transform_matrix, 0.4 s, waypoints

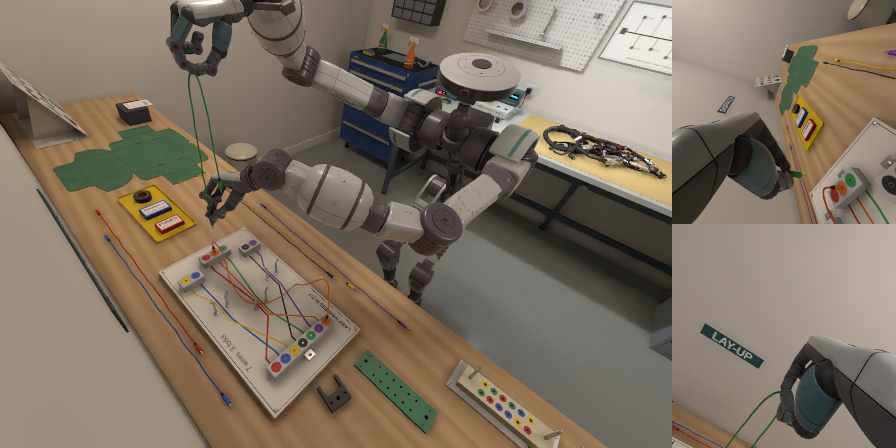R 921 -282 563, 42 0 -91, 91 1 42, 0, tips 24 50 134, 28 64 135, 9 55 78. L 932 -306 186, 60 -10 -79, 0 99 -12, 0, tips 21 -45 153, 25 -68 156, 9 -54 93. Base. Camera 1207 352 777, -59 -45 -67, -68 72 11
right matrix: -0.008 0.908 0.419 0.921 1.000 0.008 0.000 -0.282 -0.003 0.419 -0.908 0.563; gripper: 0.000; thumb: 0.024 0.050 0.134; index: 0.028 0.064 0.135; middle: 0.009 0.055 0.078
left matrix: -0.800 -0.001 0.600 0.932 -0.075 0.992 -0.098 -0.306 -0.595 -0.123 -0.794 0.186; gripper: 0.000; thumb: 0.021 -0.045 0.153; index: 0.025 -0.068 0.156; middle: 0.009 -0.054 0.093
base: 0.000 0.000 0.000

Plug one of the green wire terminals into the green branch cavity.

right matrix: -0.008 0.908 0.419 0.921 1.000 0.008 0.001 -0.282 -0.003 0.419 -0.908 0.563; gripper: 0.001; thumb: 0.028 0.071 0.120; index: 0.033 0.045 0.121; middle: 0.009 0.056 0.078
left matrix: -0.800 -0.001 0.600 0.932 -0.075 0.992 -0.098 -0.306 -0.595 -0.123 -0.794 0.185; thumb: 0.023 -0.062 0.148; index: 0.028 -0.050 0.149; middle: 0.009 -0.054 0.088
